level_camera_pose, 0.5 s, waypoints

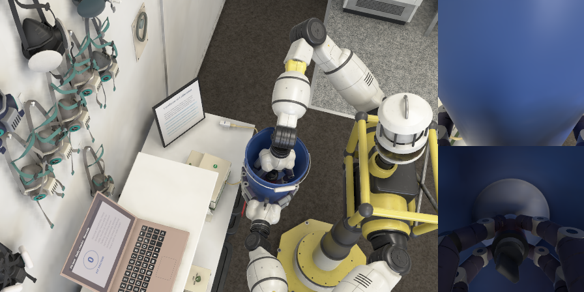R 341 1851 965, -1 100 -1, 99 1 14, 15, tips 30 -20 233, 29 20 233, -29 28 234, -29 -29 234. L 332 1868 961, 20 12 97, 98 1 -21, 202, tips 30 126 227, 29 -118 232, -29 -110 237, -29 118 233. Camera 2128, 5 85 52, 100 -6 0
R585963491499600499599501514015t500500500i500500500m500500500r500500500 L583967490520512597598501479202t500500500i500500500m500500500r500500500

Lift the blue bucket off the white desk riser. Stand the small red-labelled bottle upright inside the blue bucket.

R585963491500600500599501514087t499464500i500539500m500533500r500466500 L583966490520512597598501479202t500486505i500526507m500537507r500459510
